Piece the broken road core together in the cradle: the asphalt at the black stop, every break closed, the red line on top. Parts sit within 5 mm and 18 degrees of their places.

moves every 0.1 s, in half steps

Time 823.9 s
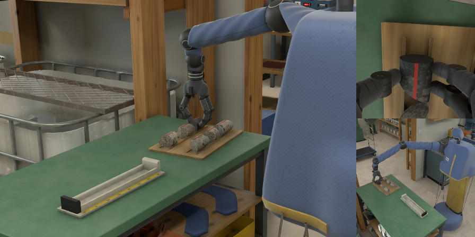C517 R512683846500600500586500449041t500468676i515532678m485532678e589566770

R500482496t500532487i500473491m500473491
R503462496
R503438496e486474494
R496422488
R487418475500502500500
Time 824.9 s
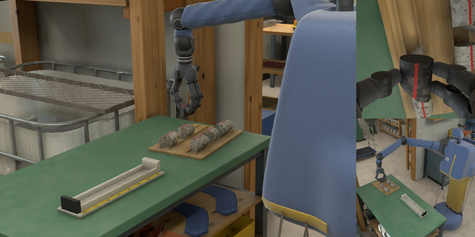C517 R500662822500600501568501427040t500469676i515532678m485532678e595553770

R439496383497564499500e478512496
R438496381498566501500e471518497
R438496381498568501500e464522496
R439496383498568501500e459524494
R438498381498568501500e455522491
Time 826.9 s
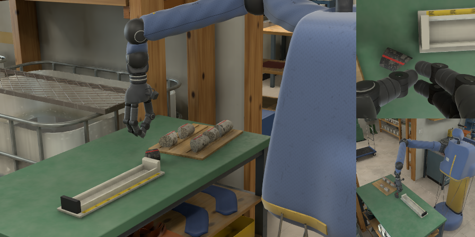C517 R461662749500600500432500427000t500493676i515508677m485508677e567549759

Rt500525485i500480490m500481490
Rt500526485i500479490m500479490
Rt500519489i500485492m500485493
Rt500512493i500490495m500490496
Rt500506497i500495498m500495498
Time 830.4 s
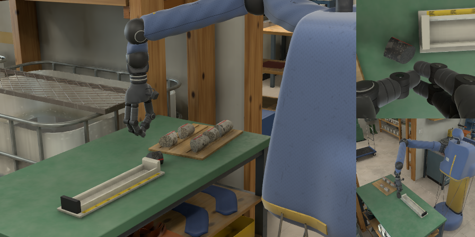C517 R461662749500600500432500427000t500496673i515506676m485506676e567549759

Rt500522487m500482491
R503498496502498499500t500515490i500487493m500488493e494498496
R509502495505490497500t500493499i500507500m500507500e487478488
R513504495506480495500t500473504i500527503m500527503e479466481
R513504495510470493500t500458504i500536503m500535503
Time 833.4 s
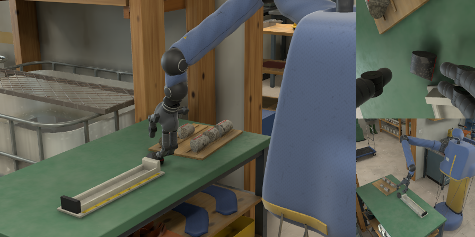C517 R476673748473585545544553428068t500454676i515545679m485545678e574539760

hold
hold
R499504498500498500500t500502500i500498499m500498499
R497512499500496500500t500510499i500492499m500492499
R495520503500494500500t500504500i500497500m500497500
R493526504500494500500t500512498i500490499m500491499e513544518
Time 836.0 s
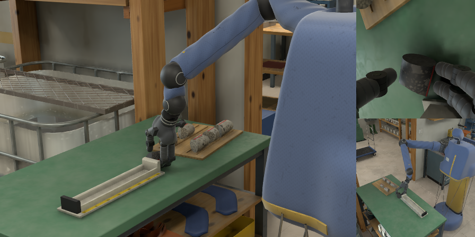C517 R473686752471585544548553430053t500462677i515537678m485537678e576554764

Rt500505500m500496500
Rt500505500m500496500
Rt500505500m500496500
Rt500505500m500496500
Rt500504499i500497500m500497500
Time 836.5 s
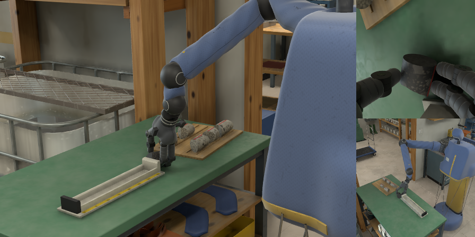C517 R473686752470585544548553430046t500468677i515539678m485534678e576554764

Rt500513496i500489499m500490498
Rt500522492i500483496m500483495
Rt500523491i500481495m500481494
R501492497t500524491i500480495m500479494
R501482497
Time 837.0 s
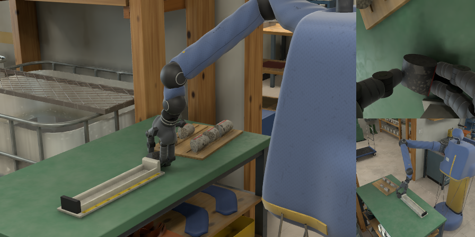C517 R473686752471585544548553430042t500470676i515537678m485533678e576554764

R504466498500498500500
R504452500497498499500t500523492
R506448504493486495500e543470510
R507458510484464486500e570476519
R510470515478446478500e578486521
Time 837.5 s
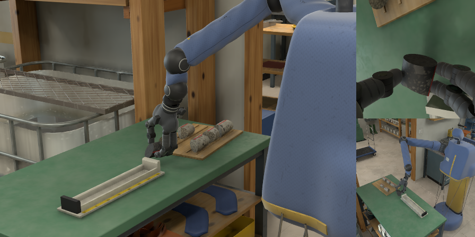C517 R474676753470589535560546434042t500470676i515537678m485533678e585547766

R511480521476436474500e556490514
R510484524478432471500e521486503
R509488522481432467500e482482491
R507492519486434464500e447480480
R508492521491434464500e427498476
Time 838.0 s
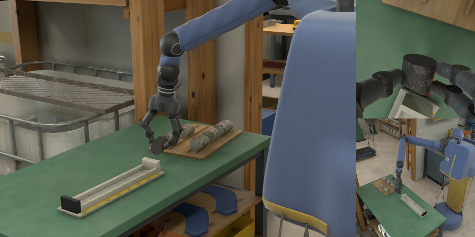C517 R477674758487599504597513478042t500470676i515537678m485532678e587542765

R508496521496434462500e410502467
R510498520501434462500
R508496516508434462500
R510496515512434462500
R511498512518434464500
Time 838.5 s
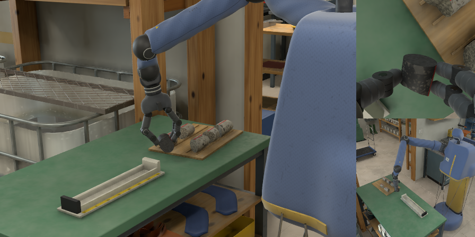C517 R481675764519598508590479538042t500470676i515537678m485532678e561537753

R511500512521434467500
R512502514525434469500e411480431
R513506513529436472500e423484436
R513510512526448480500e443494453
R511514508516470487500
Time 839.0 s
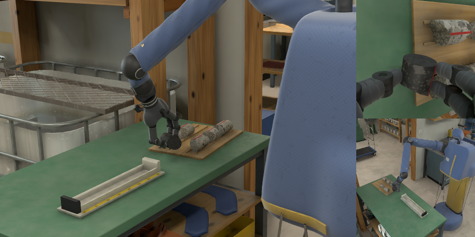C517 R484677769529586542548449571042t500470676i515536678m485532678e542531737

R506510504509486495500
hold
R501498497
hold
hold
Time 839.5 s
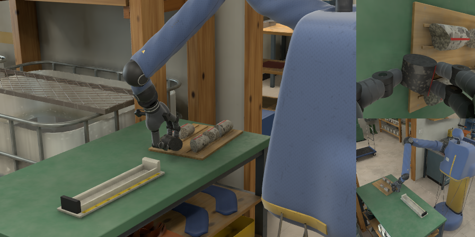C517 R485679770527584547543446572042t500470676i515536678m485532678e540531736

R500502496499498494500
R500510496501496488500
R499520494502494481500
R501524493503492479500
R499520494504494485500
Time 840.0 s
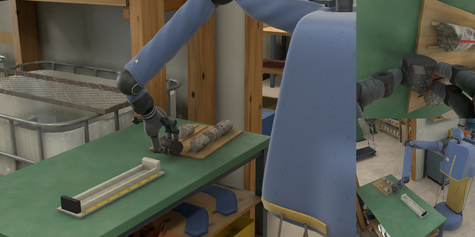C517 R485683770535580549533441574042t500470676i515536678m485532678e532537731

R503514496503498492500
R504510500e496526504
R504508500
R502504499
hold
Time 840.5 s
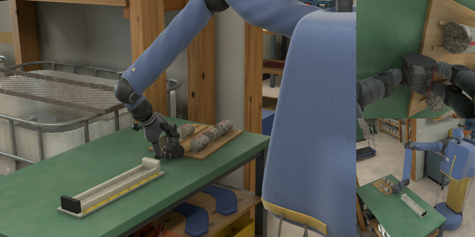C517 R486687770538578550530439573042t500470676i515536678m485532678e530542730

hold
hold
hold
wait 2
R502494499
hold
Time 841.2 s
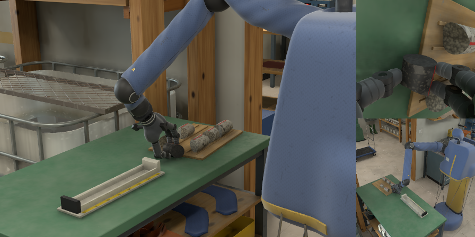C517 R485687770538578550530439573042t500470676i515536678m485532678e530542730

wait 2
Rt500512497i500490498m500489497
R501494497t500500501i500499500m500499500
R501492497t500499500i500502500m500502500
R501492497498500501500t500498499i500503500m500503500
R502490499491500505500t500498499i500504500m500504500
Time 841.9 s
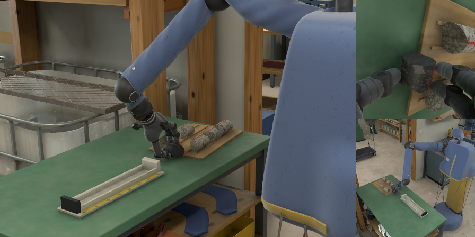C517 R486686770537578549530439574046t500467677i515538678m485534678e531541730

R503490501481502512500t500490500i500508500m500508500
R504490504475502517500t500489500i500505500
R507490505470502520500t500490500i500501500
R507490505464504522500t500497500
R506492504462504526500
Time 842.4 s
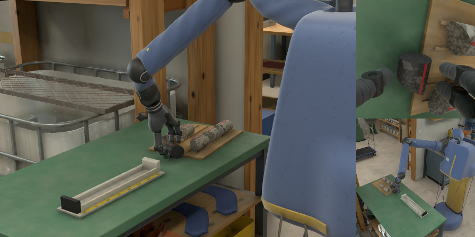C517 R486685771526592528539463585065t500455676i515543678m485541678e550536745

R507494505462506526500t500502500
R507496505463506528500
R505498506461506529500
R507500505462506531500e618558566
R506500504465508529500e619580563
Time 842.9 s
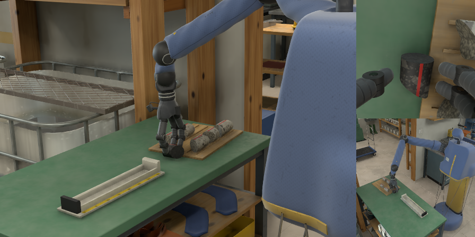C517 R487684772502600494547504588063t500456677i515542678m485542678e580542763

R509502504468508525500e610592554
R506504504473506522500e586578537
R504504500478506518500
R503500496488504511500
hold
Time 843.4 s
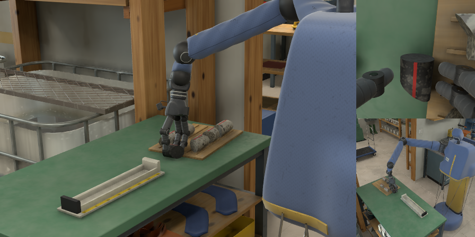C517 R488686773485595474549530582063t500456677i515542678m485542678e601557772

R500498496
hold
hold
hold
R501498497504498498500t500502500i500499500m500499500
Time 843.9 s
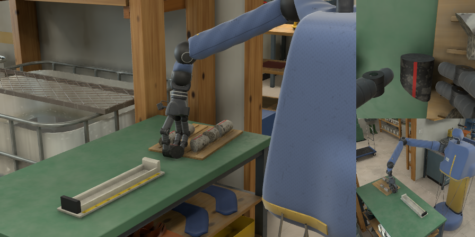C517 R488686773484595473549531582063t500456677i515542678m485542678e601557772

R498500496509498495500t500509498i500494499m500494499
R497500495512500494500t500516497i500488498m500488498
R497498495513500494500t500518496i500486498m500485498
Rt500494502i500503501m500503501
R501496497503500496500t500490502i500507501m500507501
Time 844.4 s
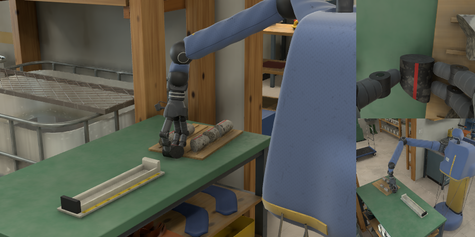C517 R488686773488597481549522584045t500467675i515534677m485534677e597555771

Rt500489502i500508501m500508501
Rt500496501i500503501m500504501
Rm500501500
Rt500502500i500499500m500499500
R497498495
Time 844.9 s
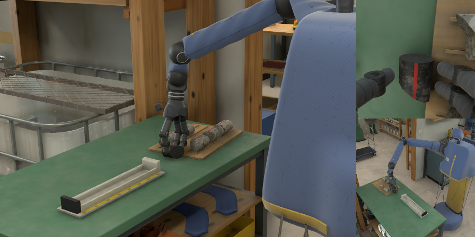C517 R488686773489598481549522584059t500458677i515540678m485540678e596554771

hold
hold
R500496496
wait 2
Rt500506500i500495500m500495500
hold
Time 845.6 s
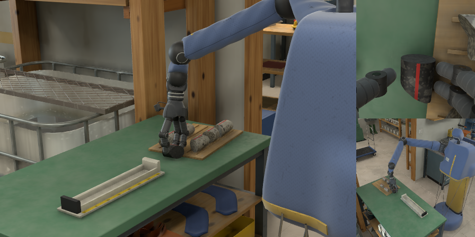C517 R488686773489598481549522584053t500462677i515537678m485538678e596555771

Rt500506500i500495500m500495500
Rt500506500i500495500m500495500
Rt500506500i500495500m500495500
Rt500505498i500497499m500497499
Rt500514495i500490497m500490497
Rt500522492i500483495m500483495
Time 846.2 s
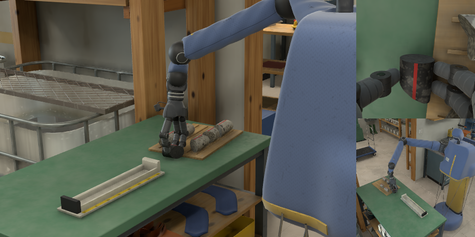C517 R488687773489598481549522584044t500467677i515534678m485534678e596555771

R501492497t500525492i500481495m500481495
R501482497t500524492i500480495m500480495
R499462498
R499440498
R499424494500498500500
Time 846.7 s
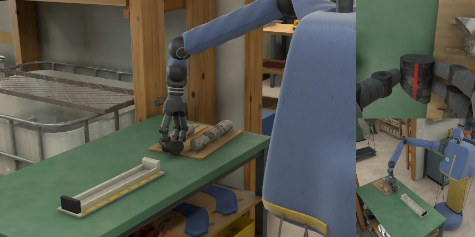C517 R487680773489598481549522584042t500469676i515533678m485533678e597551770

R494414487
R481422471502494499500
R465442448502484499500
R448464423503474496500e429470475
R434478405505464497500e407472466
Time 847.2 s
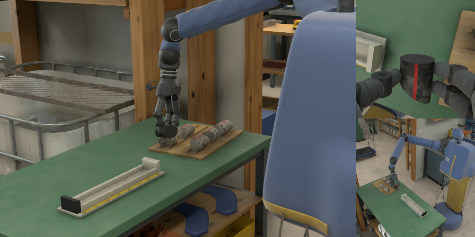C517 R481663762492598482539520590042t500469676i515533678m485533678e591541766

R428486393507456496500e396474458
R429492390505452497500e391480452
R427494391506452499500e392480447
R430496392507454501500
R429496390507454501500
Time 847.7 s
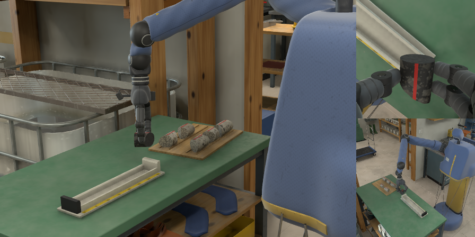C517 R463662737500599486502514599042t500469676i515533678m485533678e564533753

R429496390507454501500
R427496391505454502500
R426494389506454504500
R432496396506456504500
R438496404506460504500e421484419
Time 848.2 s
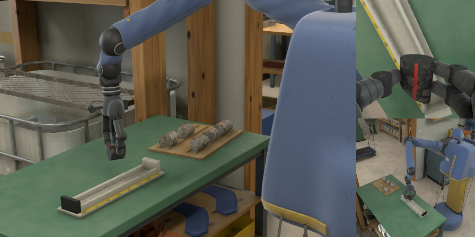C517 R442662705504600494456507589042t500469676i515533678m485533678e538529732

R442496411504462504500e425456399
R444494412504462504500e427432373
R443494410504462504500e428432357
R444498412505464506500e438450363
R449500421503470505500e447472381
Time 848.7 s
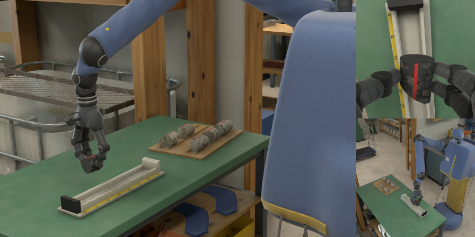C517 R427663681502600499427502569042t500469676i515533678m485533678e519514698

R454506431500478504500e457496410
R460512444500488504500
R476516461500494504500
R487514479
R497508490
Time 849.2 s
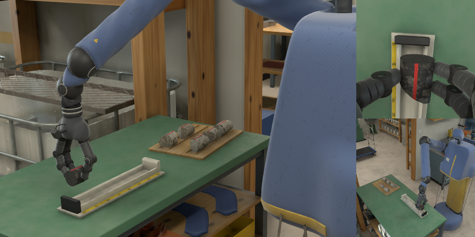C517 R418667668500600500420500559042t500469676i515533678m485533678e511515683

R500502496
hold
hold
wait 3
R504496500
R505496502
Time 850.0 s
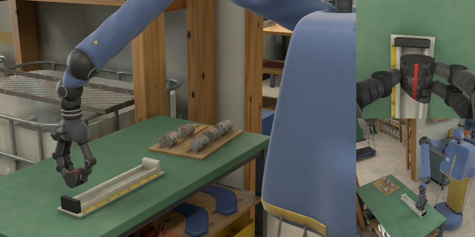C517 R418668668500600500420500560042t500469676i515533678m485533678e511515684

R503496501
hold
R501498497502500499500
hold
R503504496
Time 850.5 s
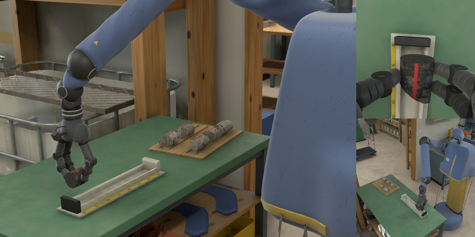C517 R418668668500600500420500560042t500469676i515533678m485533678e511516683

R505514497499500498500
R508532498
R506542499499500498500
R504546498497500499500
R501548497497500499500
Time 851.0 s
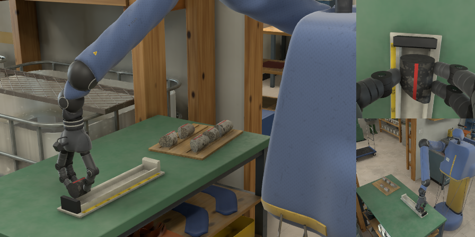C517 R419678668502600499420502560042t500469676i515533678m485533678e508522684

R502544499499500498500
R503542496
R501532497e484532495
R500534500e485532496
R499544498e484540499
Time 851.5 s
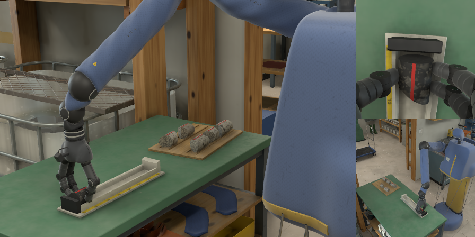C517 R419685668502600499420502559043t500466676i515532677m485532677e505528684

R498550496e484544499
R497552495e483544497
R497552490e483544497
R497500499500500500500
R497500499
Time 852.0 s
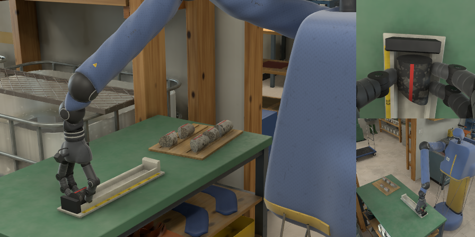C517 R419685668501600500420501560043t500465676i515531677m485531677e505528683

hold
hold
hold
hold
R498500496
R501500497
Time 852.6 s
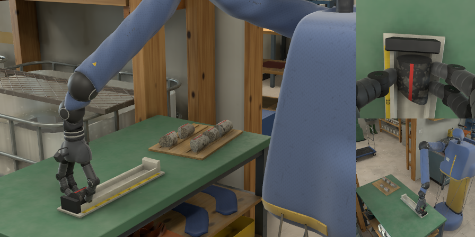C517 R419685668501600499420501559043t500464677i515530677m485530678e506527684

R501498497
R501498497
R503498496
R502496495
R499496494
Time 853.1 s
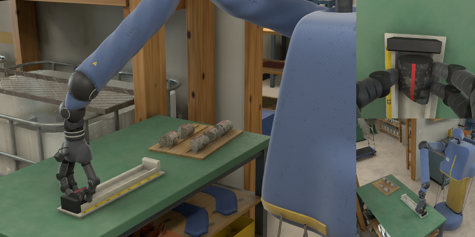C517 R419684668501600499420501560043t500466677i515531678m485531678e506526684

R497496490
R495496487
R495496485i500481494m500481494
R497498486
R499498489
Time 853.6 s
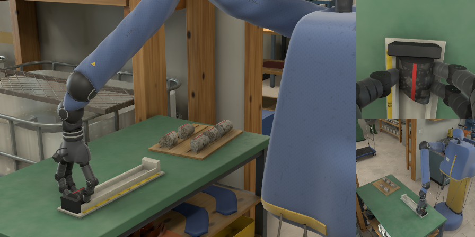C517 R418684666501600500420501560043t500467677i515532678m485532678e505526682

hold
R501498493
hold
Rt500523493i500481494
Rt500511497i500491498m500490498
Rt500499500i500500501m500500501
R503496496t500498500i500501500m500502500
R501494497t500497500i500503500m500503500
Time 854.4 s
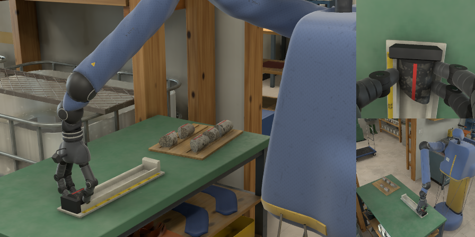C517 R418684665501600500420501560046t500465677i515534679m485534679e505526682

R501490497t500497500i500504499m500503499
R501480497t500492500i500508500m500508500
R502462499t500491500i500509500m500509500
R504440503
R515432517500504500500i500503500
